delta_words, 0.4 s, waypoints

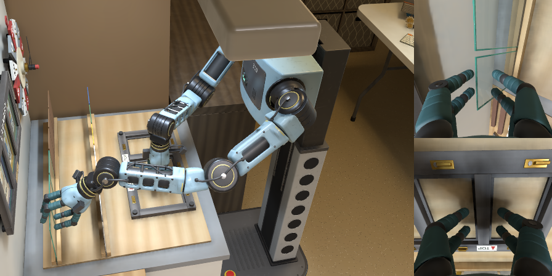R -94 1189 1171, -6 100 -1, 24 0 -97, 47, tips 19 -31 131, 19 32 131, -19 32 131, -19 -32 132. L -365 1084 888, -72 67 -18, 65 74 16, 30, tips 19 23 131, 19 -23 131, -19 -23 131, -19 23 131. Base. Camera 1233, 4 65 76, 100 -6 0

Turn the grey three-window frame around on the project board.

R down 16 near 1 tipaway 1 tipright 4 close 16t500510500i500491500m500491500r500509500 L right 0 open 1t500500500i500500500m500500500r500500500 B500500500
